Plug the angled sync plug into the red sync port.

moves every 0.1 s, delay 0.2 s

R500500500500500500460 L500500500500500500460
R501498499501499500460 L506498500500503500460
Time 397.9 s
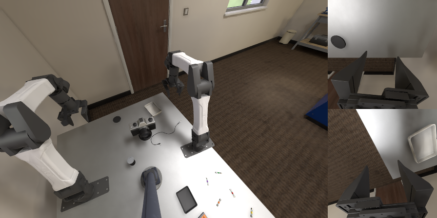C551 R518633387500600497407499463075 L380634333501600498407501464075

R502495497502497499460 L515495499500507501460
R503491493504495499477 L528492501500512501479
R503489490506494499500 L541489503501517501500
R503487489506493499500 L548488501501519501500
R503486489506492498500 L548489497501520501500
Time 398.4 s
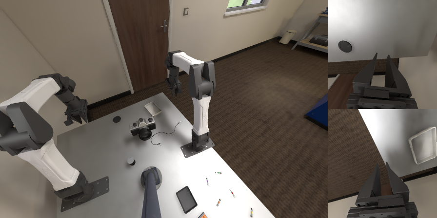C551 R518631385502600500409502459020 L390633335501600498403500477026

R503487488506492498500 L547490493501520501500
R503488488506493498500 L546490491500520502500
R503489489506493498500 L545489488500520502500
R503489489506492497500 L545488485500521502500
R504489488505492497500 L543488482501521501500
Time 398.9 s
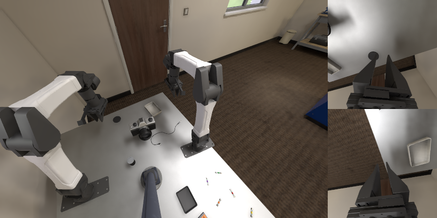C551 R520625380504599509414508449020 L414629333499600500401499511026

R505489489506493498500 L541488481501520501500
R506490489506493498500 L539489478501520501500
R506490489506493498500 L536490476501520501500
R505491489506492498500 L535490473501521501500
R506492489506493498500 L533490473501521501500
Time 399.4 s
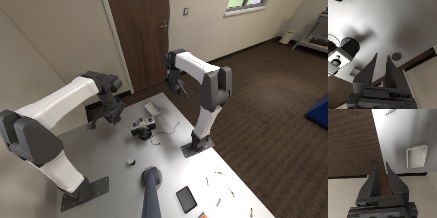C551 R522621374506598518421516441020 L435624325499600502410498544026

R506493490506493497500 L532491472501520502500
R507492490506493497500 L531492472501520502500
R507492490506492497500 L530493472501521501500
R508493490506493498500 L528494474502521501500
R508494490506493498500 L529495476502520500500
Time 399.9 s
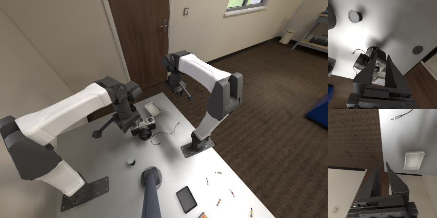C551 R524617369507596528429524434020 L452621312499600504430496572026

R508495490506493497500 L532497478502520500500
R508496489506493497500 L534500481503520500500
R508497490506493497500 L536504484503520500500
R509497490506493498500 L539512491503519501500
R509498490506493498500 L543519501504517500500
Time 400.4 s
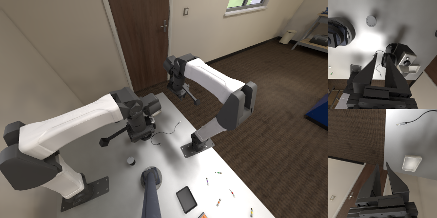C551 R528615364507593537438533429020 L468621302501600508458494591026

R509498490507493497500 L544528511504515500500
R509499492507494497500 L541534519504511500500
R509500493506494497500 L536541521503508501500
R509500493506494497500 L530547520502507501500
R508500494506494498500 L520546514502505501500
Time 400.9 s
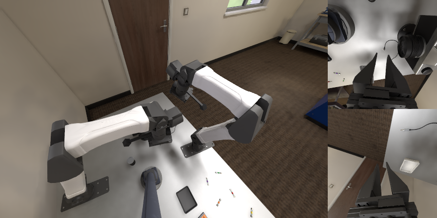C551 R532614360505588547446542427020 L487635306503599512478489597026

R507500495505495498500 L509540508
R505500496504496498500 L500532502
R503500497 L497525499
L497517500
R502501500501499499500
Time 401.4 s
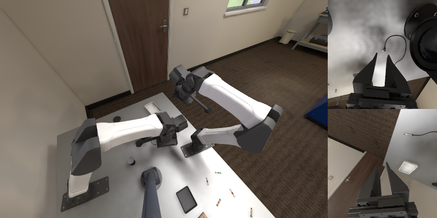C551 R535614357504585553452548426020 L492650310504599514482487597026

R502501500
hold
L498506500499501502492
L496506502500500501500
L494505504501498500500
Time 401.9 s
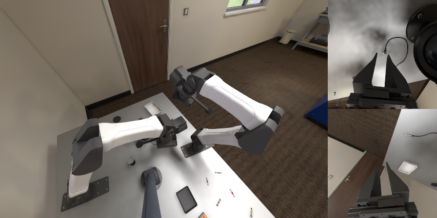C551 R535614357504585553453548426020 L492651310503599514482487597022

L491506506502497500500
L490506507502496500500
L492507507502497500500
L496510505501498501500
L498510503500499501500
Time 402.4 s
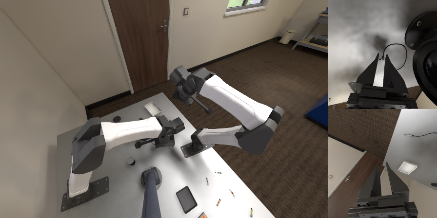C551 R535614357504585553453548426020 L488656312501599515479486597018

L498510502
L497510501
L496510500
hold
hold
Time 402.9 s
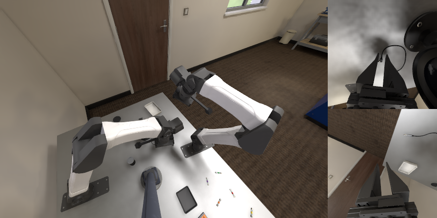C551 R535614357504585553453548426020 L488657312502599515478485596018

L496510500499500502495
hold
L495510500499499503496
hold
L495510501500500503497
hold
L495510502500500503497
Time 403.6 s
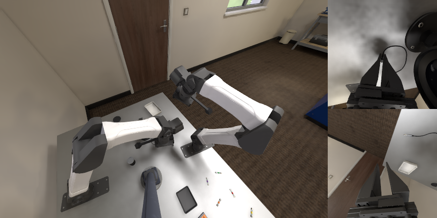C551 R535614357504585553453548426020 L488658312502599514478486597003

hold
hold
L498490503500500501505
R501499500 L501471503501501499500
L504457498501506496500
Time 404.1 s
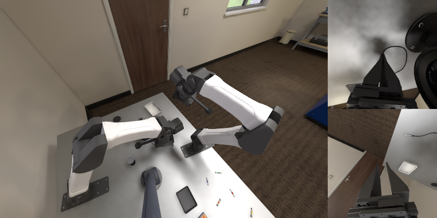C551 R535614357504585553453548426020 L488657312502599514478487597002

L507451492500512493500
L508455488499517491500
L509465485499519491500
L510473484499519491500
L509479484500519491500
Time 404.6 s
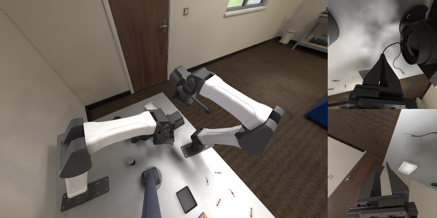C551 R535614357504585553453548426020 L490640308512599511497490599002

L506482484500519491500
L504482485500518491500
L504481488501518491500
R501499500501499499500 L503482491502518490500
R497499499501496499500 L502484494502518489500
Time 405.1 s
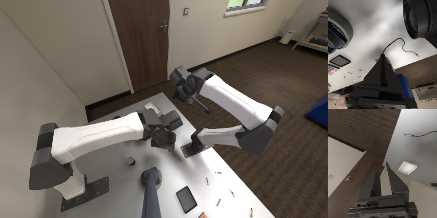C551 R535614357504585553453548426020 L493631302528596504525488596002

R492499496502492498500 L501486497503517488500
R487499493503486497500 L500487503504516487500
R484499491504482496500 L497489510505515487500
R483499489505481496500 L495491516507514487500
R483499488506481496500 L493493520509513486500
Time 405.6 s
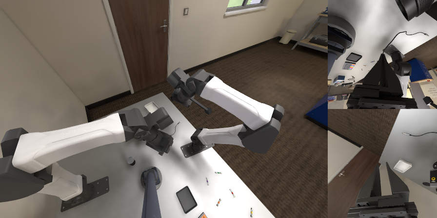C551 R530614354496583556467552421020 L494626302546589499548477585002

R483499487506480497500 L491494522510512486500
R484499487506480497500 L491494523511511486500
R485498487506480497500 L492494519510509488500
R486498487506481497500 L493494514508507491500
R487499486506481498500 L495495509506505494500
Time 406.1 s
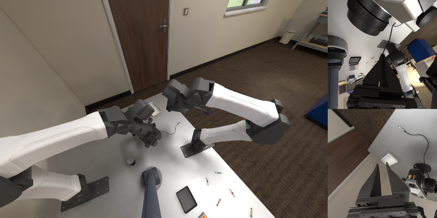C551 R521613348480578559497560420020 L490624312563578502555454569002

R488500485506481498500 L497496505504503496500
R488499485506480499500
R488499485506480499500 L499498501501501498500
R489499484507481499500
R489499483507481499500
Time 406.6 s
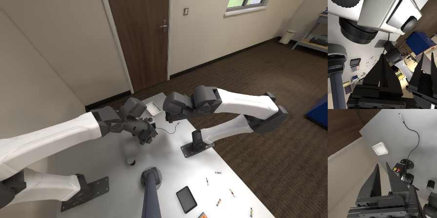C551 R514612340461574555524566429020 L488623315567574502556448564002

R491499482506481500500
R493499482506481500500
R494499482507481500500
R495500482507481500500
R495501482507481500500
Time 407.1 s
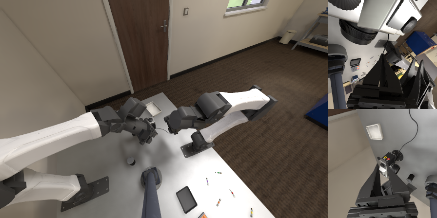C551 R509611331443568546545573448020 L488623315567574502556448564002

R495502482507481501500
R495503482507481501500
R495502482506481501500
R495501481506481502500
R495501480506481503500
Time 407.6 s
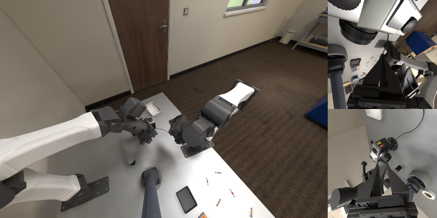C551 R505611321428563529557577472020 L488623315567574502556448564002

R494502479506481504500
R493503479505482504500
R490506483503485503500
R487509489502489502500
R487508494
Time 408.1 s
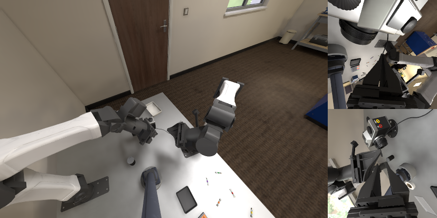C551 R502613311419558510558581495020 L488623315567574502556448564002

R488505499501497502500
R492502500
hold
R498500499
hold
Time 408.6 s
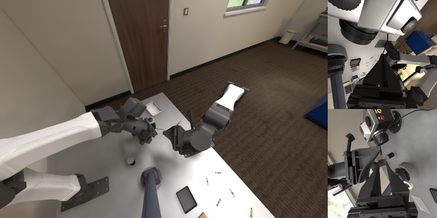C551 R498615310418557506557582499020 L488623315567574502556448564002

R498502500500500500494
R492507503500500499500
R486511507500500498500
R484513509500500498500
R484510508500500499500
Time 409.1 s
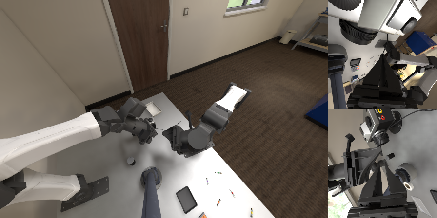C551 R496617311419558507559581499014 L488623315567574502556448564002

R487508505
R491506503501499499500
R495505501
hold
hold
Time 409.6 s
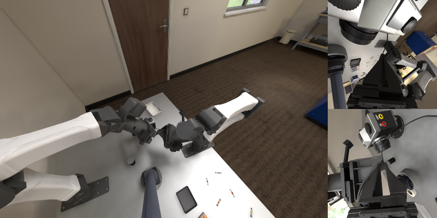C551 R491620314420559508559580498014 L488623315567574502556448564002

hold
R500503498500498500500
R500503497500497500500
R498503499
R497504501501500500500
hold
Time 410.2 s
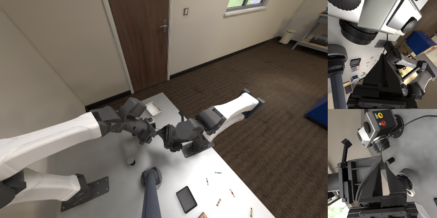C551 R491621314420560506560580500014 L488623315567574502556448564002

R498503501
hold
hold
R499502499
R498503498
hold
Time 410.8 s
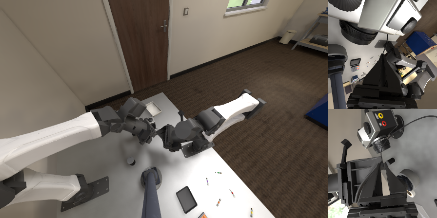C551 R490621314420559507559580500014 L488623315567574502556448565002

hold
hold
R500502498500499500500
R500502498499498501500
R500502498
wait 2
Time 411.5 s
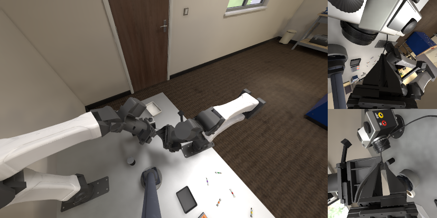C551 R490622313419559505559581500014 L488623315567574502556448565002

R500501500500499500486
hold
hold
hold
hold
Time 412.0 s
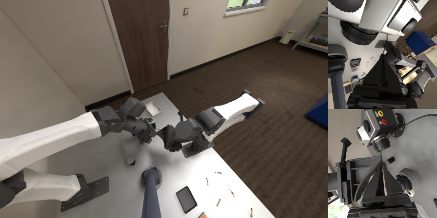C551 R490621313419559505559581500005 L488623315567574502556448565002

hold
L501497500502501498518
hold
L500497500501500499500
hold
R500501499500500500500 L497494501
R500502500 L493489501
R500502502499501499500 L487483502
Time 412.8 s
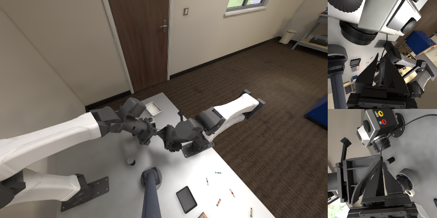C551 R490621313419559505559581500005 L488623315567574503556447564020

R500501504498502497500 L481476505
R501503507495504495500 L478472506
R501505509493505494500 L479472504
R502506512490507493500 L483476501
R504508514488509491500 L486482500
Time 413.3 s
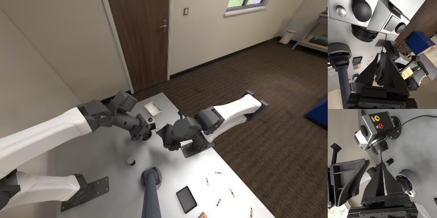C551 R490624316423564506564577493005 L479615317567574503556447564020

R506508515486510491500 L491487500
R506507514485511491500
R506506514484511492500
R506504512483511494500
R507503510483511495500
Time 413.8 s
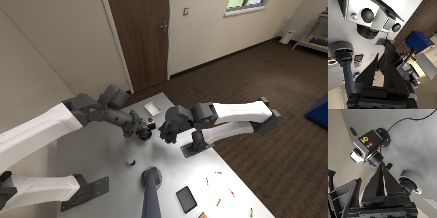C551 R493628323435576502571562466005 L475612317567574503556448565020

R507502509483511496500
R506501509483511497500
R505501508483512498500
R504498508483512499500
R504497507483512500500
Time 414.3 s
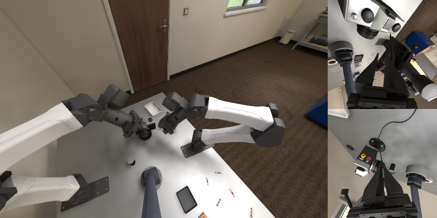C551 R496631328440580492565543437005 L475612317567574503556448565020

R503495508483512501500
R503494508483512502500
R502493509483512504500
R501492510483512505500
R499492510485511505500
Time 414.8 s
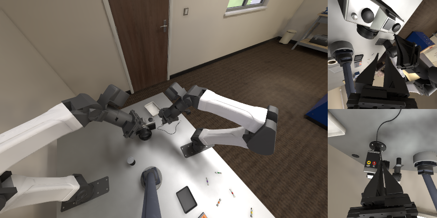C551 R498629332436575483549523416005 L475612317567574503556448565020

R496493510488509504500
R494497507492506503500
R493503503496503501500
R494504501498501500500
hold
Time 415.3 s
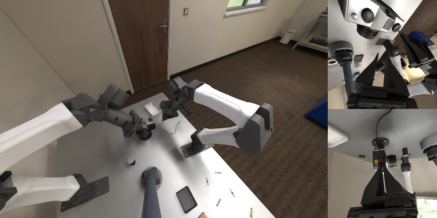C551 R497628336430569480537510408005 L475612317567574503556448565020

R499504499
R500503499
hold
R498504499
R496507498500499499500
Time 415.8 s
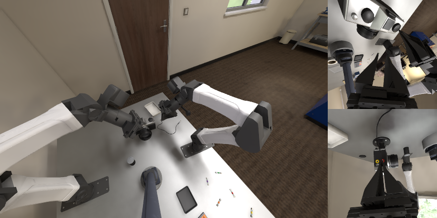C551 R496629337430569480537510408005 L475612317567574503556448565020

R493510498500498499500
R491511498501498499500
R490511498501498499500
R491511498
R493510498500499499500
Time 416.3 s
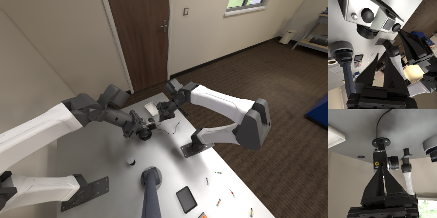C551 R492632336431569478540511409005 L475612317567574503556448565020

R495507498
R496505498
hold
hold
hold
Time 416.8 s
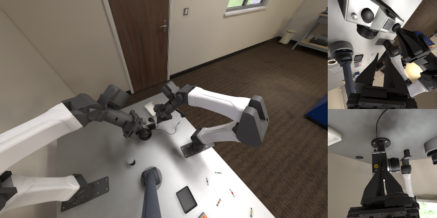C551 R490634335431569477541511410005 L475611317567574503556448565020

R500503501
R498502501
hold
R497501500501500500500
R494498501501500502500
R492496500501499503500
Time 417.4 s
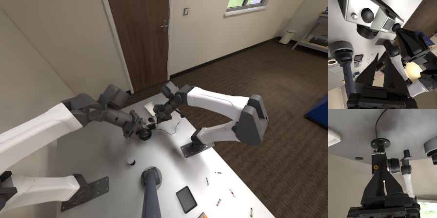C551 R489634335432570477541511410005 L475611317567574503556448564020

hold
R493496501501498503500
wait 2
R491493501502497505500
R490490502503496506500
R489488503504496507500
R487487504504497508500
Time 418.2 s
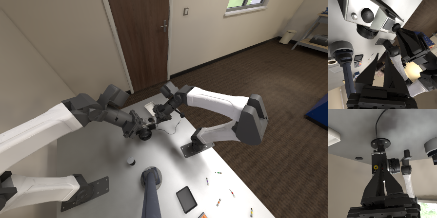C551 R489634335432570477542511410005 L475611317567574503556448564020

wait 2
R487485504504497508500
R486484504
R484481507506497510500
R482479508507497511500
R482481508
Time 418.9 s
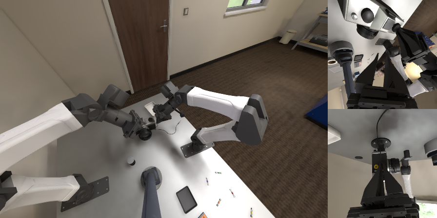C551 R489633335431569478543513410005 L475611317567574503556448564020

hold
hold
R487487504503499506500
R493492501500501502500
R495493501500501501500
R495495501500500501500
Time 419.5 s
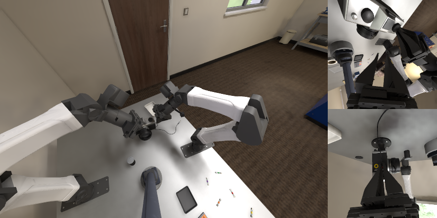C551 R489633335432570478542512410005 L475611317567574503556448564020

hold
hold
hold
R491494498500499504500
R485492496500497505500
R479488494500495508500
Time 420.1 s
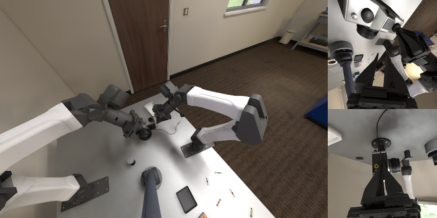C551 R489633335433571478541511410005 L475611317567574503556448564020

R473482492500493512500
R468478490500491515500
R465475489500489518500
R464475489
hold
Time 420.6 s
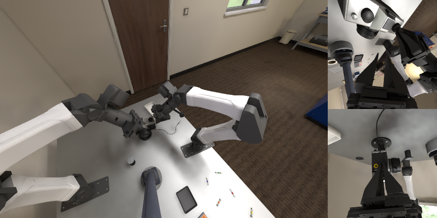C551 R487633334433571479541512410005 L475611317567574503556448564020

R465475489
hold
R468477490499489517500
R480487495499493512500
R492497499500497506510
R495499500500499503500
R496498500500500501500 L499494499
R500496501 L498491498
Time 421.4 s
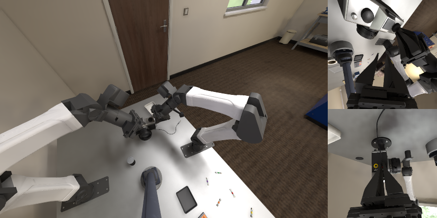C551 R488633335434572479542512410015 L475611317567574503556448564020

R506493504 L496487498
R513484505 L493481497
R519473508 L490476496
R520465509 L489473495
R517463508 L489473495
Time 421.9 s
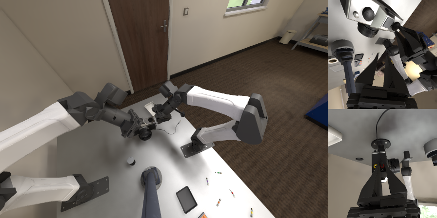C551 R492631336434572479541511410015 L473608316567574503556448565020

R512467506 L491477495
R507475504 L493482496
R503486502
hold
L499494499
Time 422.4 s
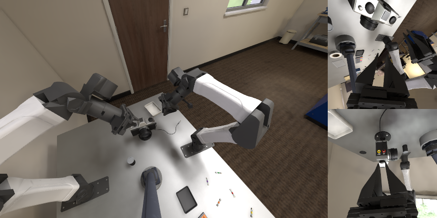C551 R498617339433572480541513410015 L469599315567574503556448564020

hold
hold
hold
hold
hold
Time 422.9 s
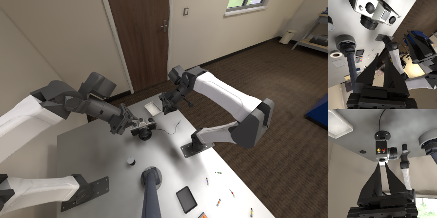C551 R499617339434572480541512410015 L469599315567574503556448564020

hold
hold
hold
hold
hold
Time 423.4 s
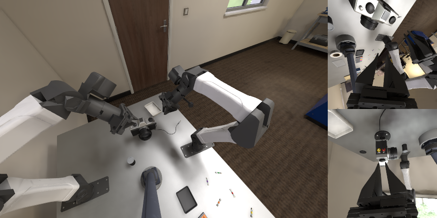C551 R499617339434572480541512410015 L469599315567574503556447564020

done
